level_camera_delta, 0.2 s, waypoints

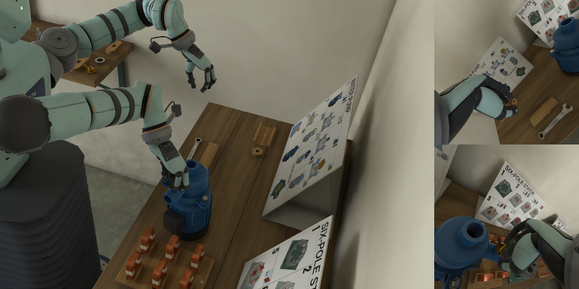R -39 726 665, 0 100 -1, 59 -1 -81, 6, tips 10 25 91, 16 51 92, 5 36 54. L 2 671 978, 0 100 1, -93 0 36, 16, tips 13 -25 105, 18 -53 105, 3 -54 105. Base. Camera 938, 5 67 74, 100 -8 0

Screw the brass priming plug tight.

R500499499500471500504t504499500i498505500m500500507 L500500499500500500499t500500500i501501500m500500500 B500500500
